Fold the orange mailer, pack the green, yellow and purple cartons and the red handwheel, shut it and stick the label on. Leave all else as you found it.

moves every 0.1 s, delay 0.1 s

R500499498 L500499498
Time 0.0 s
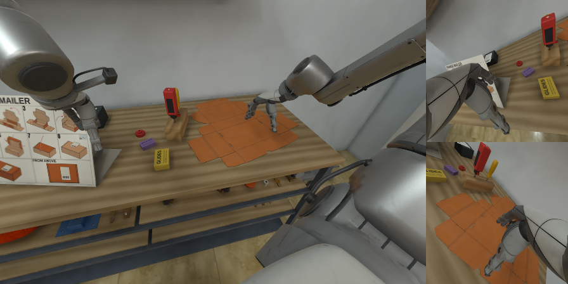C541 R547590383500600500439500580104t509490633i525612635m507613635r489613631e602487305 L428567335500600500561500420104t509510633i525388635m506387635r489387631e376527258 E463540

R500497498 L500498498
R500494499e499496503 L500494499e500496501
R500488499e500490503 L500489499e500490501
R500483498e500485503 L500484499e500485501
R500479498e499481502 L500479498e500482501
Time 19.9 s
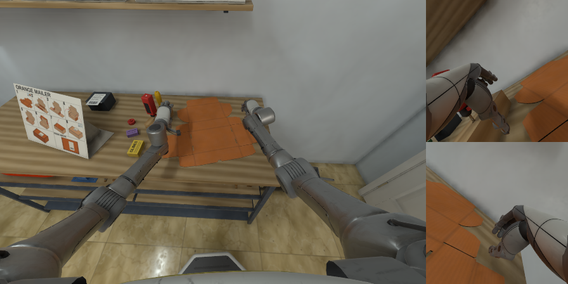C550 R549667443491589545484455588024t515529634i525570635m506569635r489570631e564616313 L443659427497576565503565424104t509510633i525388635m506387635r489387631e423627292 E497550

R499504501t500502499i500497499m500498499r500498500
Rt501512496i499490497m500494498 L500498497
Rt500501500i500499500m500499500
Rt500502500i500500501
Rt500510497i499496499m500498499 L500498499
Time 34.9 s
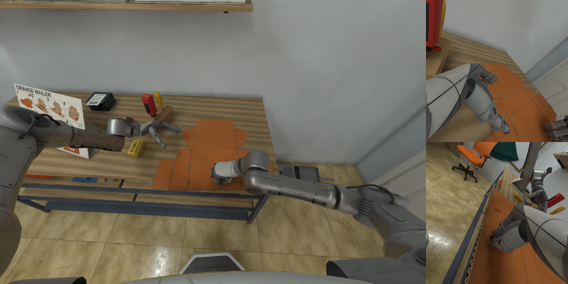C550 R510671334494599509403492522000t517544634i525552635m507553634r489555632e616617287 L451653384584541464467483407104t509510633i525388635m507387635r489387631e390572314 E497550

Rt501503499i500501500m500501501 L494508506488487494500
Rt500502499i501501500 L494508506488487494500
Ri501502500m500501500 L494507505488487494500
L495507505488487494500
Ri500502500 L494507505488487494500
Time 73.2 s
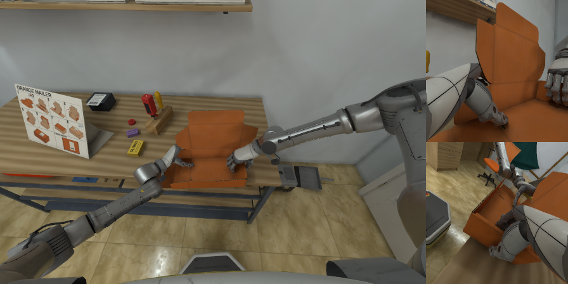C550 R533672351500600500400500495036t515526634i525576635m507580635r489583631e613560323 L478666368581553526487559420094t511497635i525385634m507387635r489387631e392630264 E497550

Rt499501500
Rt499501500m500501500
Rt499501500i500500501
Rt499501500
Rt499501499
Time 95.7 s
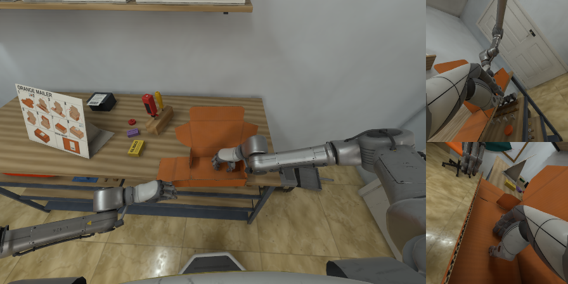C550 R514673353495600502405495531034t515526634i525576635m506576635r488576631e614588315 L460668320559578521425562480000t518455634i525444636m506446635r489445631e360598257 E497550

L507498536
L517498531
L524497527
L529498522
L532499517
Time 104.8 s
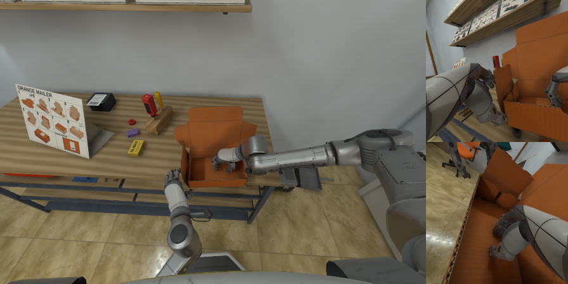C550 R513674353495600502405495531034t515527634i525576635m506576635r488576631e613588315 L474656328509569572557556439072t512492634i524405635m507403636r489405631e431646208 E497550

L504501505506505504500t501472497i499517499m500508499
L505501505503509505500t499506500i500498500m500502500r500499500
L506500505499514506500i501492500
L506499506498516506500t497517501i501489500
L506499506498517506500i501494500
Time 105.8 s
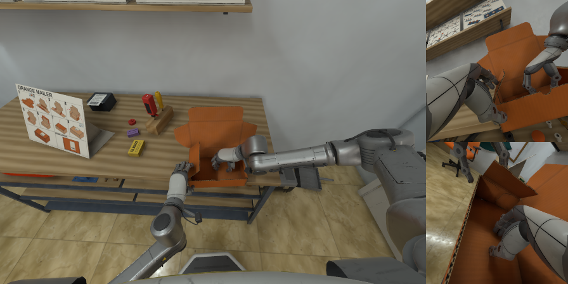C550 R514673353495600502405495531034t515526635i525576635m506576635r488576631e614588316 L480656334525577558512557419070t512491634i525403635m507407635r488406631e409643223 E497550

L505502505489512508500i501504501e473491539
L504502505489511509500
L504503504488511509500i501504500
L504503503489511509500
L504503502490512510500
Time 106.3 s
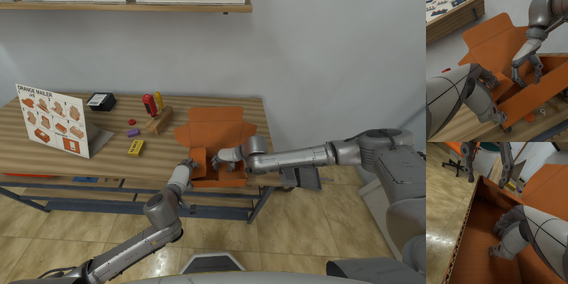C550 R514673353495600502405495531034t515526635i525576635m506576635r488576631e614588315 L482658335522589539488542410069t512491634i526407636m506406635r488406631e399639239 E497550

Rt499496500 L503503502492513510500i499500500
L504504501494514509500
L504503500495515509500i499499500
L503503500495515509500m501502501
L502503500492515508500
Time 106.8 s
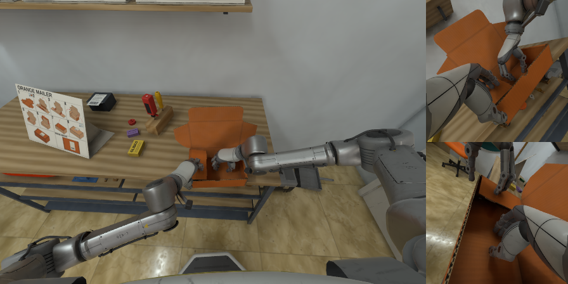C550 R514674353495600502405495531034t515526633i525576635m506576635r488576631e614588315 L484659334513596524460528413069t512491634i525407636m506405635r488406631e391632257 E497550

L500504499491515507500m500502500
L495503498493516504500m500502500e478470527
L489502496496517501500e472468516
Rt499497502 L485501497499518499500e470467508
L485501499501518498500t500499500i500501500r500502500e473466507
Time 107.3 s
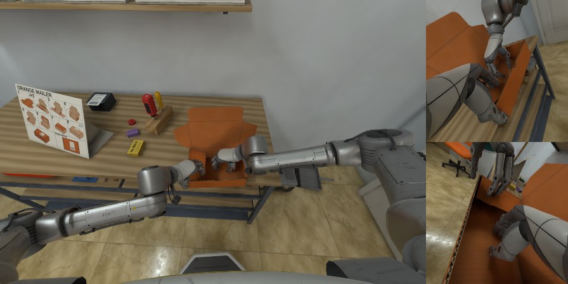C550 R513673352495600502405495531034t515526633i525576635m506576635r488576631e614588315 L481661332510599512433516427069t512491634i525407636m507405636r489405631e381618271 E497550

L490501506499517500500t500497500m499502500r500503500
L496503513496517503500t500490500i500505500m499504500r500505500
L500504515495516506500t501479498i499511499m499507499
L502505514495516507500t501479497i499512499m499507499
L503505512495515508500t499493499i500504500m500503500r500502500
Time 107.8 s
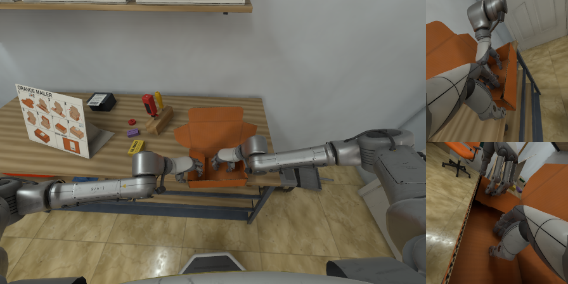C550 R514673352495600502405495531034t515526634i525576635m506576635r488576631e614588315 L478662337507600505411509455043t515473633i524418635m507410635r489410631e374595289 E497550

L502505512496515508500t499506501m500500501
L502504512497513505500t498513502i501497501m500506501r500505500
L501504513498512501500t499505501i500501500m500501500r500502500
Rt499496501 L500504513499511500500t500494500i500504500m500501500r500504500
L499505513500511500500t501490499i500505500r500506500
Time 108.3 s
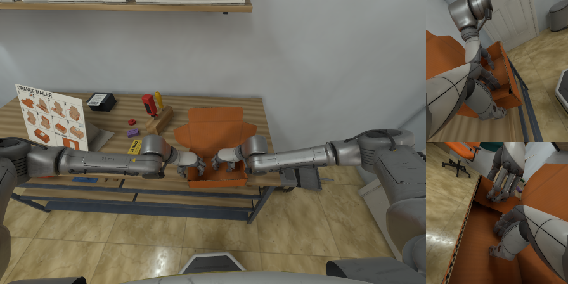C550 R514673352495600502405495531034t515526634i525576635m506576635r488576631e614588315 L479664342501600500403501475050t513481634i525417636m507412635r489413631e379583302 E497550

L499506513500511500500t501492499i500505500m499501500
L499508514500511500500t500495499i499506499m500503500r500506500
L500515514500510501500t500496499e523482523
L501520511500509501500t500497499i499505499r500503500e524491520
L501515506500505501500t500497500m500502500e516498512
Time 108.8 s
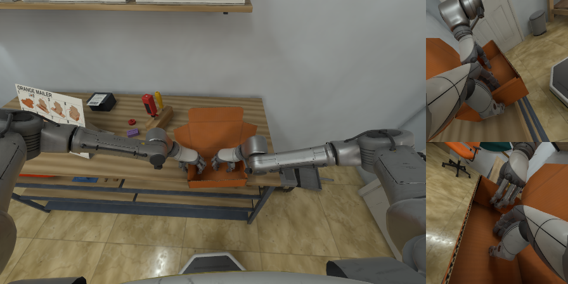C550 R514673352495600502405495531034t515526634i525576635m506576635r488576631e614588315 L478669348501600500400501495037t515471633i525421635m507414635r489421631e387571314 E497550

Lt500495500
L501501501t500493499i500503500m500502500r500501500
Lt500492498i500505499m500502499r500502500
Lt500490497i500506499m500503499
L500500501t500489497i499506499
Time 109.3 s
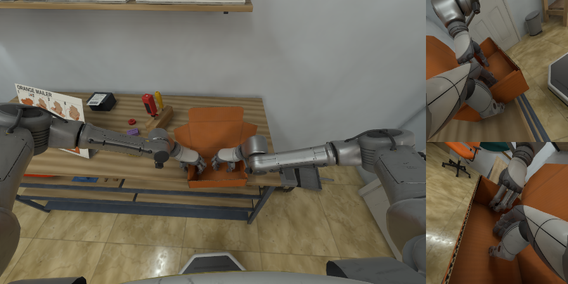C550 R514673352495600502405495531034t514526634i525576635m506576635r488576631e614588315 L478672349500600500400500498033t515470633i525424635m507418635r489424631e391570316 E497550

L500499501t500489497i499506499m500502500
L500499502t500488497i499506499m500502500r500501500
L500499502t500487497i500507499m500502500
L499498502t500487497i500507499m500502500r500501500
L499498502t500486496i499509498m500502499r500502500
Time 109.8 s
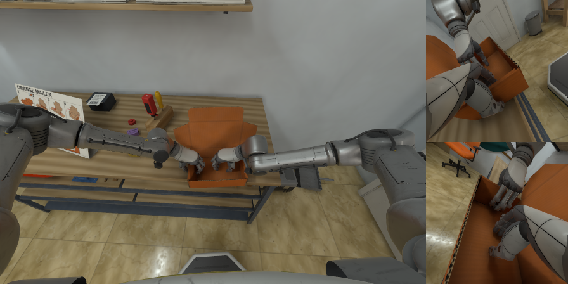C550 R514673352495600502405495531034t514526634i525576635m506576635r488576631e614588315 L477672349500600500400500498027t516467633i525425635m507421634r489425631e391570316 E497550

L499498503t500486496i499512498m500503500
L499498503t499485495i499513497r500503499
L498498503t499484495i499514497m500503500r500503499
Rt499496500 L498498503t500483494i498515496m500503499r500503499
L498498503t499482494i498516496m500504499
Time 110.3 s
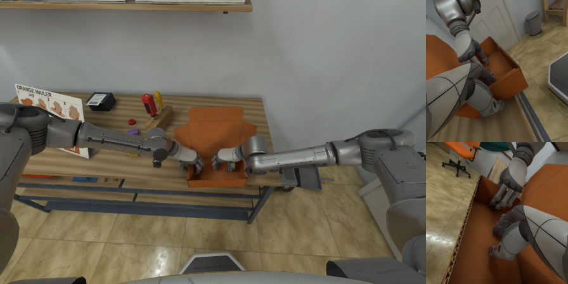C550 R514673352495600502405495531034t515526634i525576635m506576635r488576631e614588314 L476671350500600500400500498023t516464633i526425636m507424634r489426631e390569316 E497550

L497497503t499481493i498517495
L497497503t499480493i498518495
Rt499495502 L497497502t499479492i497519495m499505499r500504499
Lt499479492i497520495
L498496501t499478491i497521494m500506498
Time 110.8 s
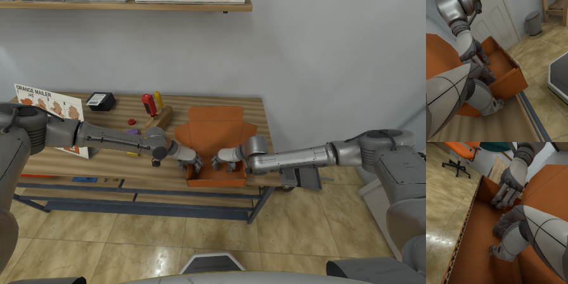C550 R514673352495600502405494531032t515528633i525576635m506576635r488576631e614588314 L475671350500600500400500498018t517461633i525427636m506426634r489427631e390569315 E497550

L499495501t499477491i498520494m500505499r500504499
Rt499494502 Lt499477490i498520493m500505499
L501495501t499476489i497520493m500505499r500503500
Rt499494502 L501495500t499475489i497519493m500505499
L502495500t499474488i497519493r500502500
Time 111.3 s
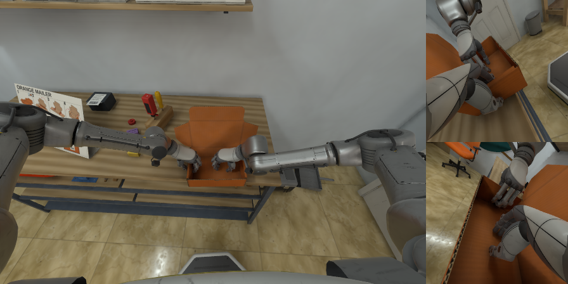C550 R514673352495600502405495531033t515527633i525576635m506576635r488576631e614588314 L475671350500600500400500498009t517458632i525434635m506431633r489431630e390569315 E497550

L502495500t499474488m500503499r500502500
Rt499495502 Lt499474487m500503499r500502500
Lt498474487i498516494r500502500
Lt498474487r500502500
Lt498473487i498517494m500503499r500502500
Rt499494502 Lt498473487r500502500
Lt498472487r500502500
Lt498479490i499513495
Lt499493498i500504499m500501500r500501500
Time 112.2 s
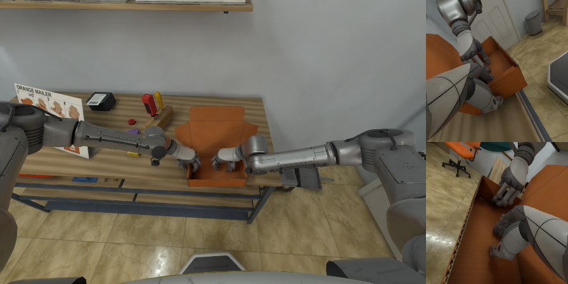C550 R514673352495600502405495531033t515527634i525576635m506576635r488576631e614587314 L475670350500600500400500498004t518456633i524437635m507435632r489435631e390568315 E497550

Lt500500499i499500500m500499500r500499500
Rt499493501 Lt500500499i499499500
Lt500499499m500498500r500498500
Lt500499499i500499499m500498500r500498500
Rt499492501 Lt500500499i500497500m500496500r500496500
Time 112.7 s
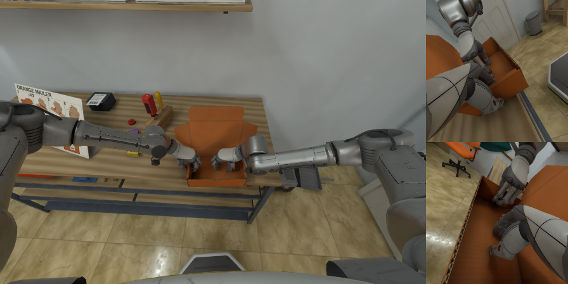C550 R514673352495600502405495531033t515527634i525576635m506576635r488576631e614588314 L475669351500600500400500498009t517460633i524435635m507434632r489434631e389568315 E497550

Lt499507500i500493500m500493501r500494500
Lt498511501m500493502
hold
Rt498492501 Lt499505501i500498501
Lm500500501
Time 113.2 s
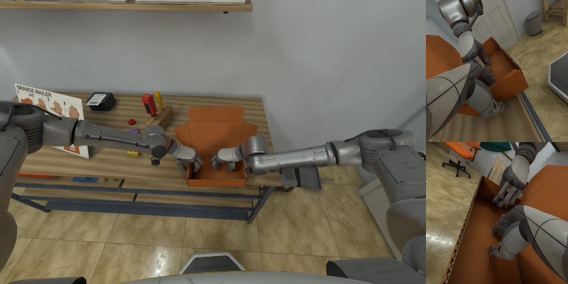C550 R514673352495600502405494531033t515527634i525576635m506576635r488576631e614588314 L475669351500600500400500498027t515470634i524429635m507426634r489427631e389568315 E497550

Lm500501501
Rt498491502 Lm500502501
L500498500m500502500
L500487500
L501474500
L501467499
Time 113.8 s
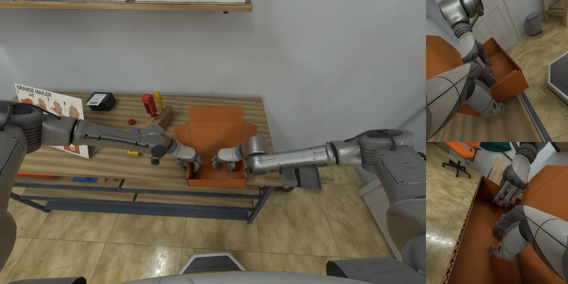C550 R514673352495600502405494531034t515527634i525576635m506576635r488576631e614588314 L475667351500600500400500498028t515471634i524428636m507427635r489427631e389566315 E497550

L500467498e494477499
L494472497500498497500
L488481495500496494500
L487495494500496494500
L491506495500497495500
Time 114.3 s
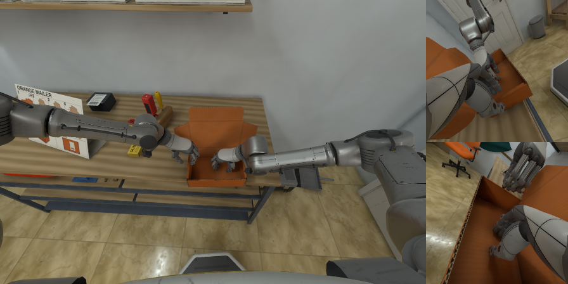C550 R513674352495600502405494531033t515527634i525576635m506576635r488576631e614588314 L472652350504600501400504495028t515471634i524428636m507427635r489427631e382557311 E497550

L496512498
L500513499
L501512500
L500515499i501499500
L499515499i501498500
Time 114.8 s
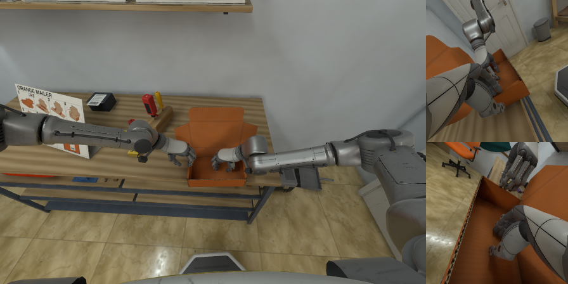C550 R513674353495600503405494531033t515527634i525576635m506576635r488576631e614588315 L471656349510600502401510492026t515471634i524430635m507429634r489427631e379561309 E497550

Li501496501m500497503
Lm500495504
Rt498490501 Li501495502
Li501494502m500494505
Li501493502
Rt498490502 L498510499t500502500i501490502m500490505r500497501
L497496499t500503500i501489502m499489506
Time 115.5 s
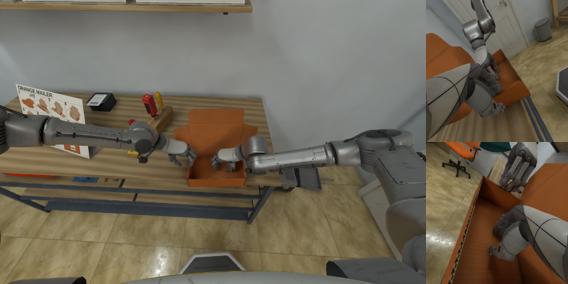C550 R513674353495600503405494531034t515527633i525576635m506576635r488576631e614588315 L471656350511599503401511492025t515471634i525430634m507430633r489427631e379562309 E497550

L495479502t500502500m499489506e496482499
L487466510t499504500i500498499m500489502r500496500e493476496
L476462518499500501500t499507500i499498499m500496498r500493500e489478491
L472466522498499500500t499508500i499497499m501498497r500492500
L474473524496498498500
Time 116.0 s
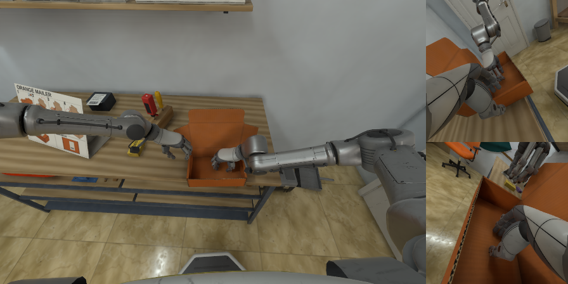C550 R513673352495600502405494531034t515527634i525576635m506576635r488576631e614588314 L463643354509600501401509492045t514478634i525419635m506416637r489419632e374552304 E497550

L482484520493494494500m500500499
L490494514489491491500
L495499511488490490500
L496500511488489490500
L495501511488489490500
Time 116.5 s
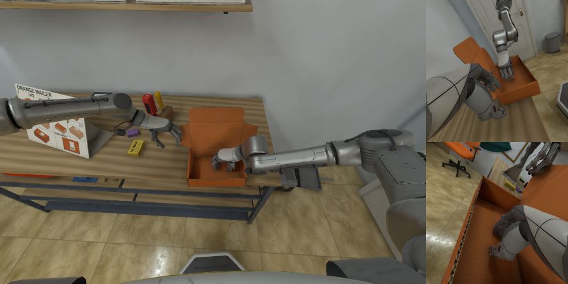C550 R514673352495600502405494531034t515526634i525576635m506576635r488576631e614588314 L457637361521597489404519479050t513482634i525416635m506416636r489416632e372557302 E497550

L495502512488489490500r499500499
L496503512487489490500
L497503512487489490500
L496502512488488490500r499500500
L497503511488488490500e503529494
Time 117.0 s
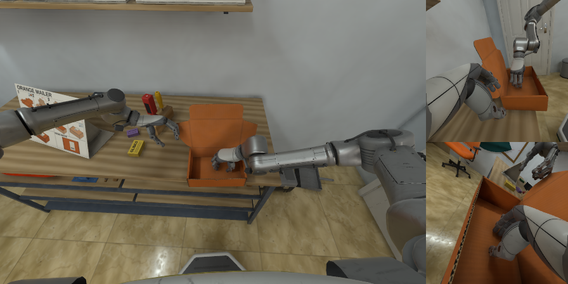C550 R514673352495600502405494531034t515526634i525576635m506576635r488576631e614588314 L455637367542587474415528455050t513482634i525416635m506416636r489416631e373567301 E497550

L496503511488489489500e504536492
L496504511488489489500e505534492
L496503511488489490500r501500501e506529494
L498503510488489490500e507527494
L497503510488489490500e507525494
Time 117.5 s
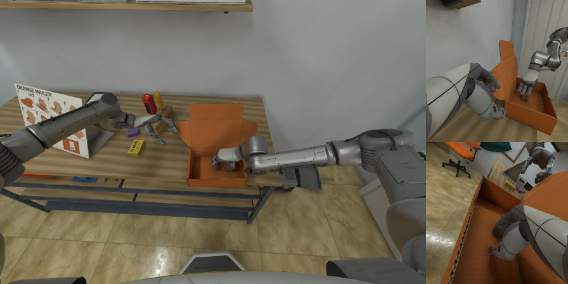C550 R514673352495600502405495531034t515526634i525576635m506576635r488576631e614588314 L453637373564570468433530432049t513482634i525416635m506417635r488416631e375582297 E497550

L497504510488489490500e508525494
L497504510488489490500e508523494
L498503510488489490500e509523493
Rt498491501 L498503510488488490500e508522492
L497503509488488490500e507521492
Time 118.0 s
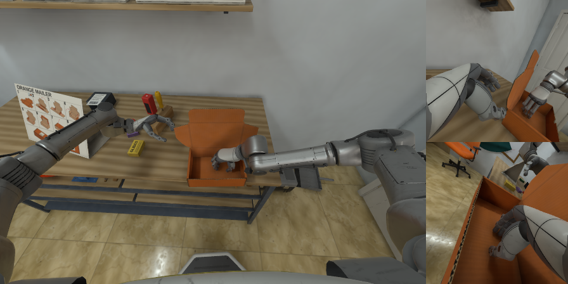C550 R514673352495600502405494531034t515526634i525576635m506576635r488576631e614588314 L452638378581549469453524415050t513482634i525417635m506416635r489416632e378595293 E497550

L498503509489489489500e507518493
L498503509489489489500e507517493
L499503508488489490500e507517491
L501503506488489490500e505515491
Rt499492501 L510503505490491491500e507515492
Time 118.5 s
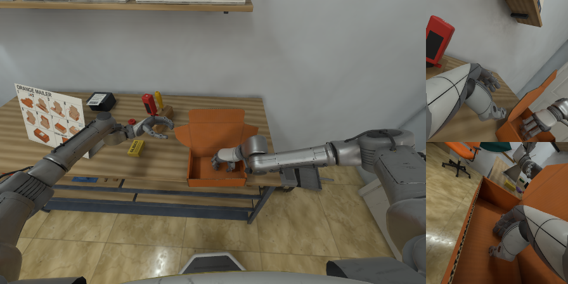C550 R514673352495600502405494531034t515526634i525576635m506576635r488576631e614588314 L450639384595524480478508403050t513482634i525417635m506416635r489416632e382605288 E497550

L520502504492492493500e509516494
Rt499492502 L531502500
L536500496
L524500496
L510500498
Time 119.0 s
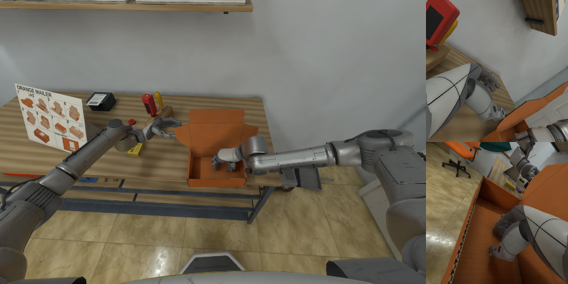C550 R514673352495600502405494531034t515526634i525576635m506576635r488576631e614588314 L462640385598514487487501401050t513482634i525417635m506416635r489416632e385610286 E497550

hold
hold
L501501490
L502501479
L501502474500498500500
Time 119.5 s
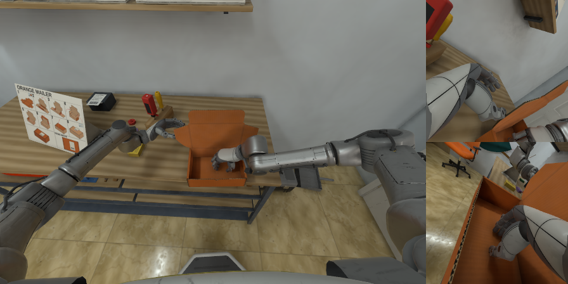C550 R514673352495600502405494531034t515526634i525576635m506576635r488576631e614588314 L464640383598514487487501401049t513482634i525417635m506416635r489416632e384611285 E497550

L501504474500495500500
L503505474500493500500
L507506475500493499500t499503500e488501479
L513503479500493499500t499505501e491499487
L520500485500494500500t499507501e495497496
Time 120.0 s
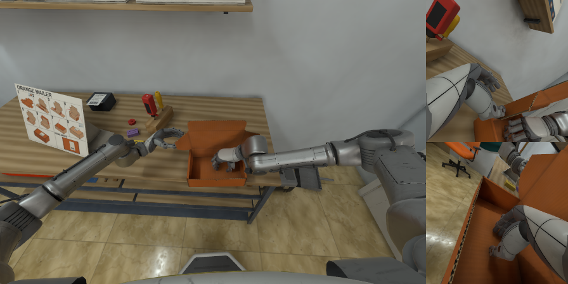C550 R514673352495600502405494531034t515526634i525576635m506576635r488576631e614588314 L466642369599514498497501400044t514477633i525417635m506416635r489416632e375611271 E497550

L524496494t499508501
L526493501t499508500
L527494506t499507500
L526497507t500499500i500501500m500502500r500502500
L518499505t500496500m500501500
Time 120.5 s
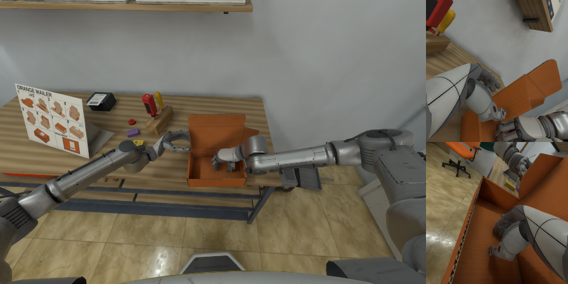C550 R514673352495600502405495531034t515526634i525576635m506576635r488576631e614588315 L478640368599514501501501400053t513485634i525417635m506416635r489416632e377609278 E497550

L510500502t501487498i500505499m500503499r500504500
L506500500t501485498i500507499m500504499r500504500
L506500500t500493499i500502500m500502499
L505500501t500497500i500502500m500502500r500505500
L505500501t499499500i500503500m500502500
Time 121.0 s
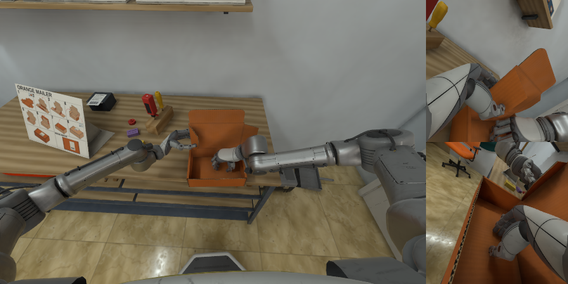C550 R514673353495600502405495531034t515526634i525576635m506576635r488576631e614588315 L482640369599514501501501400036t515473633i525421635m506420634r489421632e378608281 E497550

L505500501t499498500
L506501501t500497500m500502500r500502499
L506501501t500497500m500502500r500502499
L505500501t500497500i500502500r500503500
L505500501t500498500m500502500
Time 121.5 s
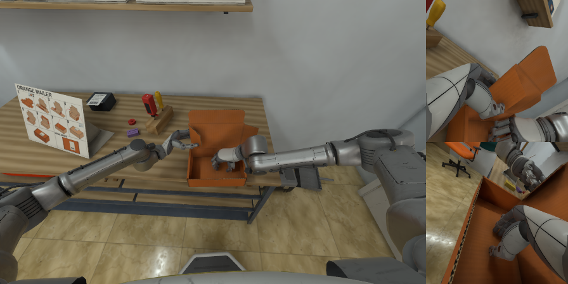C550 R514673352495600502405495531034t515526634i525576635m506576635r488576631e614588314 L484640369599514501501501400032t515471633i525424634m506423635r489425631e379608282 E497550

R503513498 L505500501t500498500i500502500r500501500
L505500501t500498500i500502500m500502500r500502499
L504500502t500497500i500502500
L504500502t500497500i500503500m500502500r500501500
Rt499492501 L504500502t500497499
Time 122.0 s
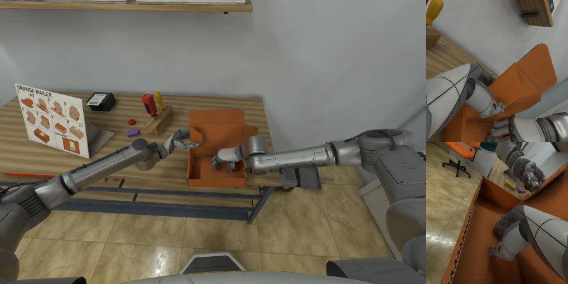C550 R514673352495600502405495531034t515526634i525576635m506576635r488576631e614588315 L486640370599514501501501400027t515469633i525427635m506426634r489428631e380608283 E497550

L503501502t500496499i500503500m500502500
L503501502t500496499
Lt500496500i500503500m500502500r500501500
Lt500495499i500503499m500502500
Rt499493502 Lt500494499i499504499m500503500
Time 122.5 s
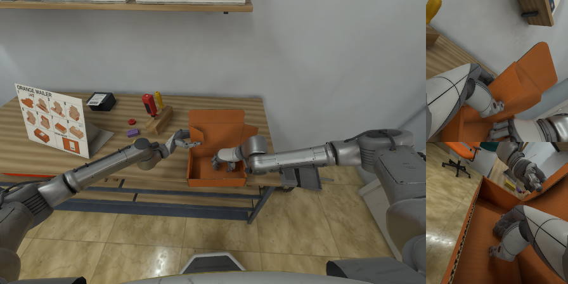C550 R514673352495600502405494531034t515526633i525576635m506576635r488576631e614588314 L487641371599514501501501400021t516466633i525430635m506429634r489428631e381608284 E497550

Lt500493499i499505499m500503500r500501500
Lt500493498i499506499
Lt500492498i500507499m500503499r500502500
Lt500491497i500507498m500504499
Lt499491497i499507498m500504499r500502500
